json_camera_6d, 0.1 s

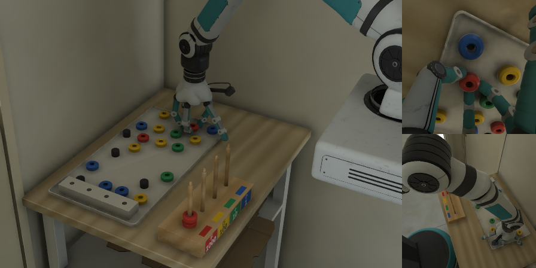R -23 -23 1713, -3 85 53, -85 26 -46, 26, tips 0 -21 145, 108 -35 133, 13 17 146, -12 17 146, -103 -33 138. Base. Camera 915, 3 -85 -53
{"arm": {"position": [-0.023, -0.023, 1.713], "rotation": [0.528, 0.467, -0.709, -0.848, 0.257, -0.463], "gripper": 0.026, "thumb": [0.000, -0.021, 0.145], "index": [0.108, -0.035, 0.133], "middle": [0.013, 0.017, 0.146], "ring": [-0.012, 0.017, 0.146], "little": [-0.103, -0.033, 0.138]}, "base": [0.000, 0.000, 0.000]}

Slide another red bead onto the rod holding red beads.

{"arm": {"position": [-0.022, -0.036, 1.686], "rotation": [0.476, 0.481, -0.736, -0.879, 0.229, -0.419], "gripper": 0.012, "thumb": [0.000, -0.007, 0.138], "index": [0.102, -0.033, 0.138], "middle": [0.005, 0.007, 0.139], "ring": [-0.005, 0.006, 0.139], "little": [-0.101, -0.033, 0.139]}, "base": [0.000, 0.000, 0.000]}
